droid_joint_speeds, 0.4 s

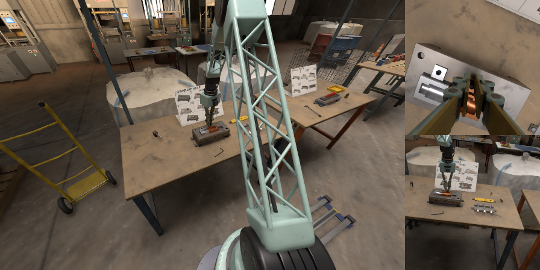R joints 17 46 94 0 40 -32, 829 -249 117, 0 0 -100, 25 -97 0, 8. Torso joints 189. Base. Camera 56 174 775, 67 -32 -67, -43 -90 0

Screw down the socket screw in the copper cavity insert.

[0.02, 0.01, -0.01, 0.01, 0.01, 1.54, 1.00, 0.000, 0.000, 0.000, 0.000]
